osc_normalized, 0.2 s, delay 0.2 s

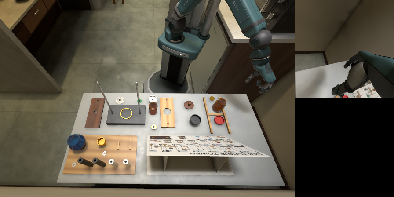R 305 545 203, 0 0 -100, 44 90 0, 45, tips 15 4 125, 15 84 125, 6 44 74. Base. Camera 953 295 787, -46 -27 -85, -50 87 -1

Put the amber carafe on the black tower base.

[0.141, -0.170, -0.136, 0.004, 0.001, -0.089, 0.37, 0.000, 0.045, 0.002, 0.005, -0.089, -0.006, 0.001, -0.002, -0.013, 0.000, 0.000, 0.000]
